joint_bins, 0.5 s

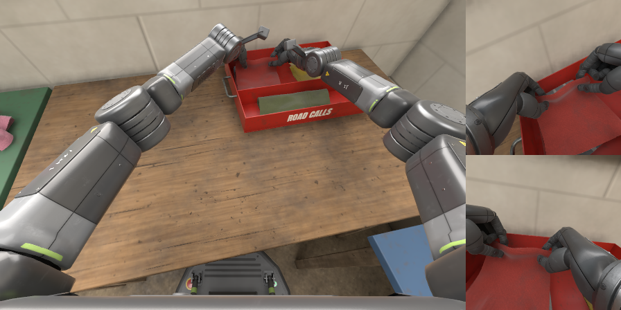R joints 80 26 -80 50 -103 17 -146, 783 -141 863, 35 53 -77, 93 -9 36, 0, tips 16 41 123, 16 56 124, 7 45 62, -10 43 56, -22 42 51. L joints 82 -5 -66 33 38 -42 55, 770 -45 864, 23 -33 -92, -97 -10 -21, 0, tips 14 -41 123, 17 -55 125, 7 -44 64, -10 -43 57, -22 -41 52. Torso joints 219. Base. Head 0 52. Camera 125 -1 1290, 52 0 -85, 0 -100 0

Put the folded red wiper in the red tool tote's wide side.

127 124 130 121 138 128 115 27 127 109 132 125 145 132 128 127 134 128 126 135 128 126 132 133 125 117 116 142 136 125 25 128 142 132 126 113 131 127 128 135 128 129 133 128 128 132 128 128 128 128 128 128
